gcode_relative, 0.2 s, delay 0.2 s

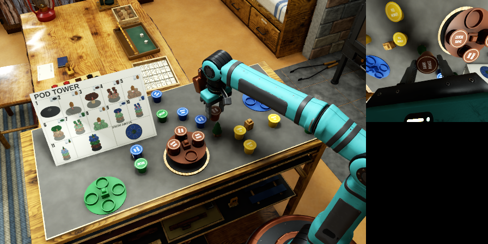R 578 117 177, 0 -1 -100, -2 100 -1, 50. Camera -93 673 1097, 57 -35 -75, -55 -84 -2

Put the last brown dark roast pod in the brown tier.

G91 G1 X-19.4 Y44.4 Z0.5 A0.0 B0.0 C-3.1 S47.7
